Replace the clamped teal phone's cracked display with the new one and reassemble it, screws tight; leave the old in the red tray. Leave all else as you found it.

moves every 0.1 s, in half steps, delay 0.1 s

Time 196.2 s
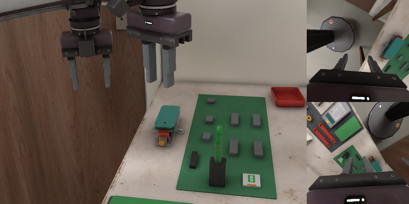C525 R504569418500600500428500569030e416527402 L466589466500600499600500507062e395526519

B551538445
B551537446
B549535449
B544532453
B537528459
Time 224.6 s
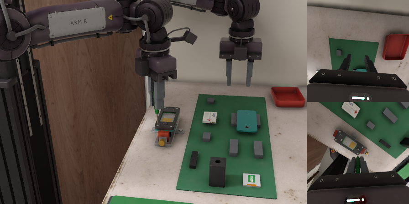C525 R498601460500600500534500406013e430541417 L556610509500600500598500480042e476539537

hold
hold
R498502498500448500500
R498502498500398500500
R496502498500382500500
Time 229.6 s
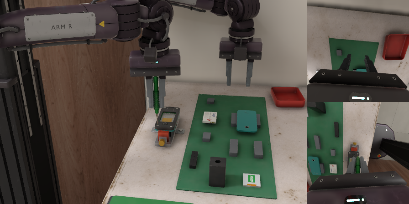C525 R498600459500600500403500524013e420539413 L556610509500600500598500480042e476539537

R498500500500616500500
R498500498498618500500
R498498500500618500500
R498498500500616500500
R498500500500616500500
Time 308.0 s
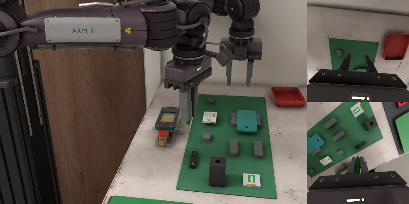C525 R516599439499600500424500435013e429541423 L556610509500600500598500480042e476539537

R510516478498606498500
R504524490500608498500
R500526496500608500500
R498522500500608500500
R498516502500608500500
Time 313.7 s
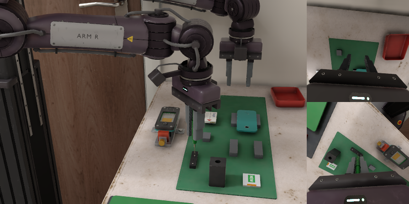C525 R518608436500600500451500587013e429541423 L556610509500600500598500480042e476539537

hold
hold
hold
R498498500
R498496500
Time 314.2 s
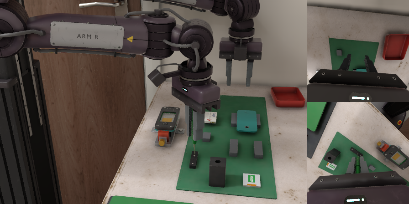C525 R518608436500600500451500587013e430541423 L556610509500600500598500480042e476539537

R498498500
R498502500
hold
hold
hold
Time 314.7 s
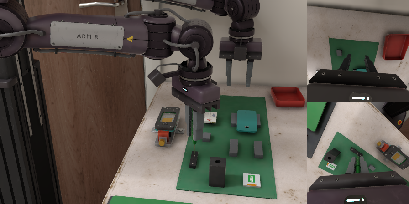C525 R518608436500600500451500587013e429541423 L556610509500600500598500480042e476539537

R498496498
R498494498
R498496500
R498500500
hold
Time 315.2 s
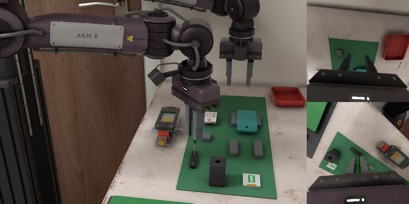C525 R518608436500600500451500587013e429541423 L556610509500600500598500480042e476539537

hold
hold
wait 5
R498500500
R498502500
R498502500
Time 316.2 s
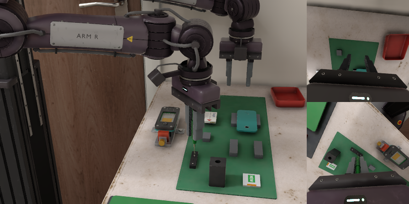C525 R518608436500600500451500587013e429541423 L556610509500600500598500480042e476539537

hold
hold
hold
R498498500
R498496500
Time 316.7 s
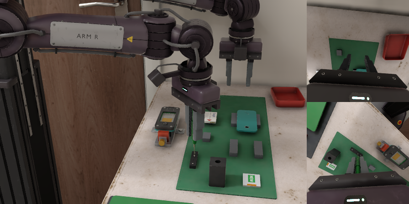C525 R518608436500600500451500587013e429541423 L556610509500600500598500480042e476539537

R498498500
R498502500
hold
hold
hold
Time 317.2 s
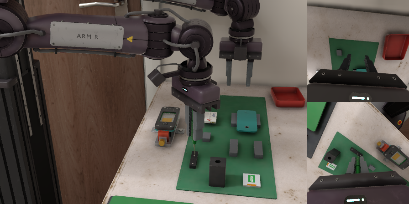C525 R518608437500600500451500587013e429541423 L556610509500600500598500480042e476539537

R498498498
R498496498
R498498500
R498502500
hold
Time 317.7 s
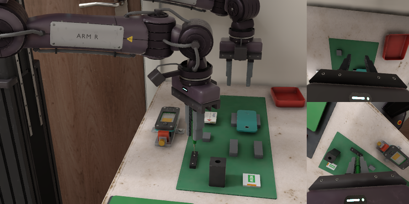C525 R518608436500600500451500587013e429541423 L556610509500600500598500480042e476539537

R498500500498500500500
hold
hold
hold
R498498498
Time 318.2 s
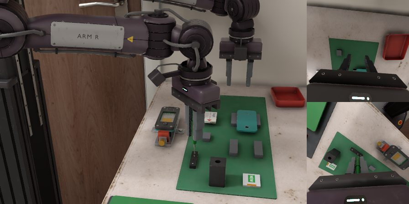C525 R518609436500600499451500587013e430541423 L556610509500600500598500480042e476539537

R498494498
R498496500
R498502500
hold
hold
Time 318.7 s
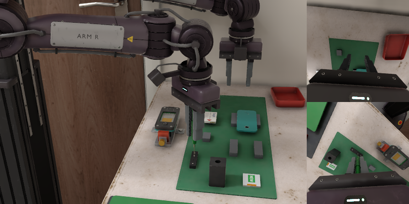C525 R518608436500600499451500587013e430541423 L556610509500600500598500480042e476539537

hold
R498498500
R498496500
R498498500
R498502500
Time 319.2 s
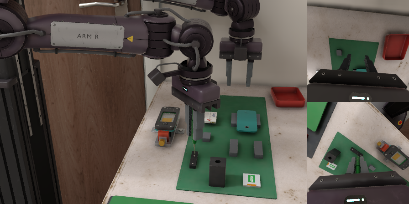C525 R518608436500600499451500587013e430541422 L556610509500600500598500480042e476539537

hold
hold
hold
R498498498
R498496498
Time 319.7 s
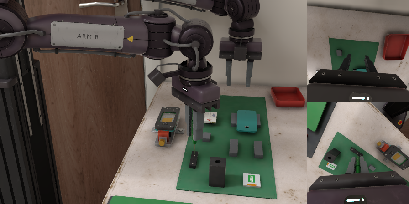C525 R518608436500600499451500587013e430541423 L556610509500600500598500480042e476539537

R498498500
R498502500
hold
hold
hold
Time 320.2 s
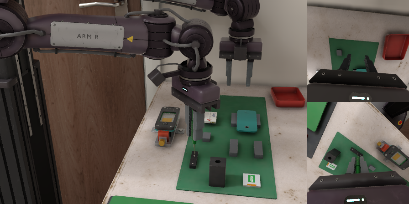C525 R518608436500600499451500587013e430541423 L556610509500600500598500480042e476539537

R498496500
R498494500
R498490500
R498488500
hold
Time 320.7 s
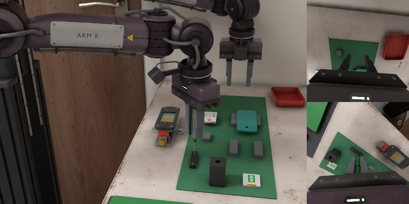C525 R518607437500600499451500587013e429541422 L556610509500600500598500480042e476539537

R498496500
hold
hold
R498504498
R498508498
R498506500
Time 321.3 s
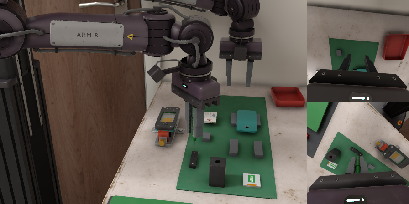C525 R518607436500600499451500587013e430541422 L556610509500600500598500480042e476539537

R498504500
hold
hold
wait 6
R498500500
R498502500
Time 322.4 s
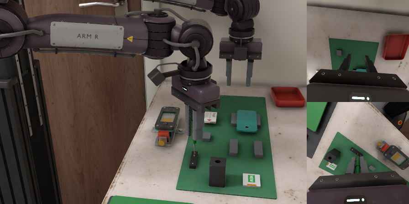C525 R518608436500600499451500587013e430541422 L556610509500600500598500480042e476539537

hold
hold
hold
R498498500
R498496500
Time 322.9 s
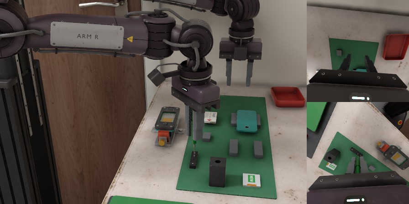C525 R518608437500600499451500587013e430541423 L556610509500600500598500480042e476539537

R498498498
R498502498
R498502500502500500500
hold
hold
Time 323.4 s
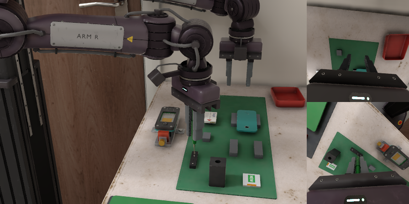C525 R518608436500600500451500587013e429541423 L556610509500600500598500480042e476539537

hold
R498498500
R498496498
R498498498
R498500500
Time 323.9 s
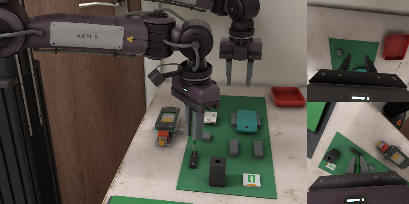C525 R518608436500600500451500587013e429541423 L556610509500600500598500480042e476539537

hold
hold
R498500500
hold
hold
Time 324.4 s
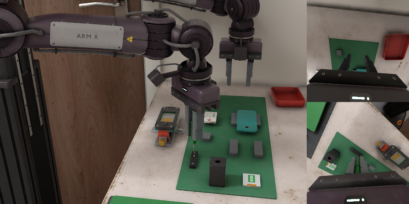C525 R518608437500600500451500587013e429541423 L556610509500600500598500480042e476539537

hold
R498498498
R498496498
R500498498
R500500500
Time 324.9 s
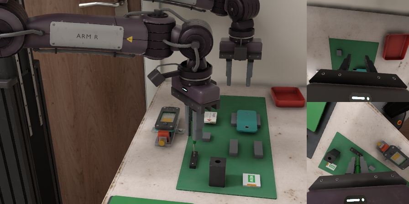C525 R517608436500600500451500587013e429541423 L556610509500600500598500480042e476539537

R498500500
hold
hold
hold
hold
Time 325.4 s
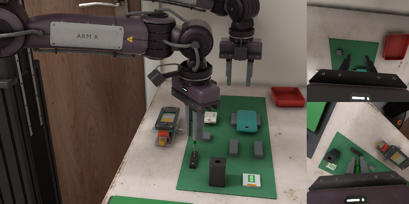C525 R518608436500600500451500587013e429541423 L556610509500600500598500480042e476539537

R498498500
R498496500
R500498500
R500502500
hold
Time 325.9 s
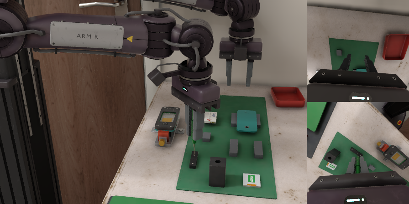C525 R518608436500600500451500587013e430541423 L556610509500600500598500480042e476539537

hold
hold
R496498498
R496496498
R498498500
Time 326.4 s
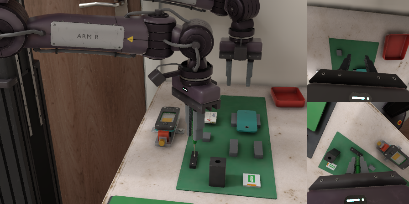C525 R518608436500600500451500587013e429541423 L556610509500600500598500480042e476539537

R498502500
hold
hold
hold
R498496500
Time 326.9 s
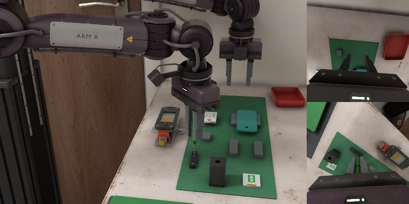C525 R518608436500600500451500587013e429541423 L556610509500600500598500480042e476539537

R498494500
hold
R498500500
hold
R498500500500500498500
